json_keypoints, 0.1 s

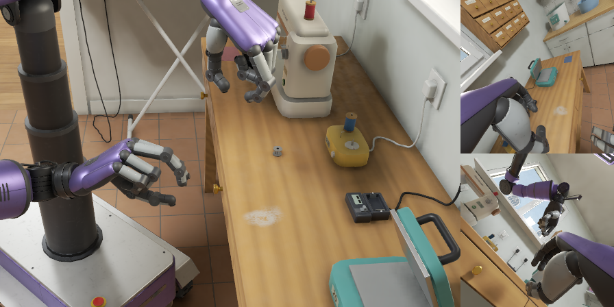R 505 -4 143, 82 41 -40, 27 33 90, 47, tips 27 43 217, 41 117 219, 11 117 218, -17 71 114, -37 69 103. L 587 131 380, 1 1 -100, -100 -1 -1, 26, tips 28 -44 197, 29 -118 198, 11 -76 129, -17 -70 116, -37 -68 105. Camera 1220 -735 996, -48 65 -59, 78 62 4
{"right": {"points": [406.9, -53.1, 190.8, 496.3, -14.9, 112.8, 514.6, 7.2, 173.8], "thumb": [26.7, 43.5, 216.8], "index": [40.9, 116.8, 218.7], "middle": [10.6, 117.3, 218.2], "ring": [-17.0, 70.6, 114.0], "little": [-37.4, 68.9, 102.6]}, "left": {"points": [585.9, 129.5, 499.8, 563.4, 130.9, 379.7, 609.7, 131.2, 379.9], "thumb": [28.3, -44.3, 197.5], "index": [28.9, -118.0, 197.8], "middle": [10.7, -75.8, 129.5], "ring": [-17.1, -70.2, 115.7], "little": [-37.5, -68.0, 104.6]}}

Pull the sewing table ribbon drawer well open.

{"right": {"points": [392.7, -34.6, 136.2, 484.7, 15.1, 68.1, 495.8, 35.6, 132.7], "thumb": [26.7, 41.5, 217.8], "index": [41.9, 119.8, 219.7], "middle": [10.5, 120.3, 219.2], "ring": [-17.0, 70.6, 116.0], "little": [-37.4, 67.9, 104.6]}, "left": {"points": [579.3, 104.7, 493.9, 555.7, 104.8, 373.9, 602.7, 104.8, 373.9], "thumb": [29.3, -45.3, 195.5], "index": [28.9, -119.0, 197.8], "middle": [10.7, -75.8, 130.5], "ring": [-17.1, -70.9, 114.9], "little": [-36.9, -68.0, 104.6]}}
